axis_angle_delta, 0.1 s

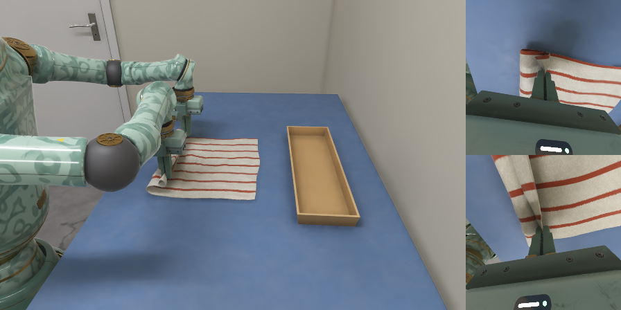R 472 27 46, -1 -1 -100, 96 -28 -1, 2. L 539 261 46, -1 -1 -100, 96 -29 -1, 2. Base. Camera 529 -736 549, 14 84 -52, 99 -17 -2

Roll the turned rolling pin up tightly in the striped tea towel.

right position: 0.5 -0.2 -0.4; rotation: -0.20 -0.98 0.00 1.0; gripper: 1.2
left position: 0.5 -0.2 -0.5; rotation: -0.22 -0.98 0.00 0.5; gripper: 1.7
